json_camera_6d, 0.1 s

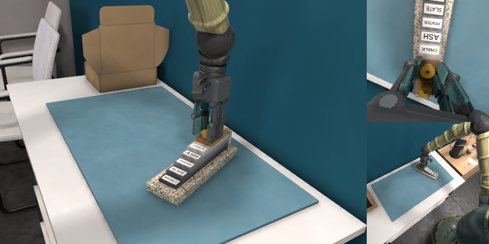R 62 18 867, -4 89 45, -69 -35 63, 35. Base. Camera 515, 5 -89 -45
{"arm": {"position": [0.062, 0.018, 0.867], "rotation": [-0.722, 0.283, -0.632, -0.691, -0.349, 0.633], "gripper": 0.035}, "base": [0.000, 0.000, 0.000]}

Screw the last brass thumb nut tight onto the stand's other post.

{"arm": {"position": [0.062, 0.018, 0.868], "rotation": [-0.313, 0.411, -0.856, -0.949, -0.184, 0.258], "gripper": 0.035}, "base": [0.000, 0.000, 0.000]}
